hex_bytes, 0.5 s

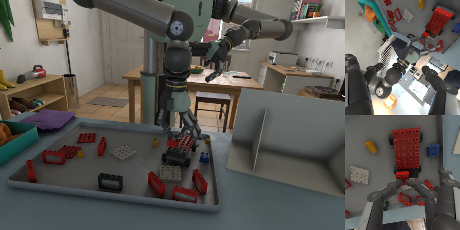R 19 300 573, 0 100 0, 95 0 -31, 6, tips 0 -9 145, 23 83 143, 0 14 147, -23 80 144. L 93 111 710, -64 45 -62, 74 56 -36, 87, tips 0 53 145, 23 -100 132, 0 -51 147, -23 -100 132. Base. Camera 410, 2 38 92, 100 -6 0

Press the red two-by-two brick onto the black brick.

800800800800800800FFF8008008008008008008008008008008008008418878AC84B72B3A14D5800800800800800800800800800800800800800800800
